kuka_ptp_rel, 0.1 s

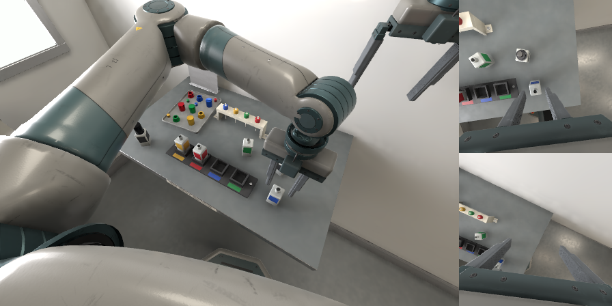R joints 120 42 -103 101 -68 93 -123, 583 -243 268, 0 0 -100, 0 -100 0, 128. L joints 95 5 -90 126 94 -88 102, 363 -61 100, 0 0 -100, -30 -95 0, 52. Torso joints 674. Base. Camera 126 16 539, 56 14 -81, 25 -97 0

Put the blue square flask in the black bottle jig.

L: PTP_REL {A1 -0.42, A2 -0.04, A3 -0.49, A4 0.02, A5 -0.64, A6 0.19, A7 0.06}
